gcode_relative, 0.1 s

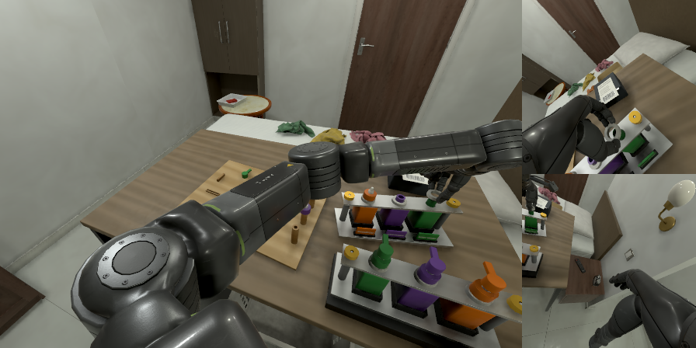R 365 -336 1190, 0 0 -100, 100 0 0, 96, tips 15 -12 123, 21 106 124, 4 106 125, -13 107 122, -28 104 102. L 662 140 998, 1 0 -100, -82 -57 -1, 28, tips 15 -23 124, 24 -65 125, 7 -67 125, -10 -42 61, -21 -40 55. Base. Head 54 37. Camera 63 69 1397, 44 65 -62, 81 -59 -3

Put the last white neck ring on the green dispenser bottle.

T2 G91 G1 X-0.5 Y-0.2 Z-0.1 A0.3 B-0.5 C0.0 S12.9
